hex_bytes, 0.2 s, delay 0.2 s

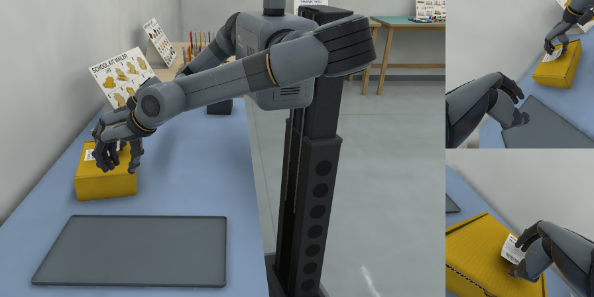R -354 515 1069, -24 97 -4, -94 -24 -23, 39, tips 17 15 123, 26 70 125, 6 71 125, -14 68 121. L -235 425 776, -13 99 6, 91 14 -38, 30, tips 17 -23 124, 26 -70 125, 6 -70 125, -15 -71 121. Base. Camera 1470, 0 44 90, 100 0 0

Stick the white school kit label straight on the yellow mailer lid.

80D805849A167FF81585B805819803800800800800800800800800800800800800800800800AFA800800800800800800800800800800800800800800800
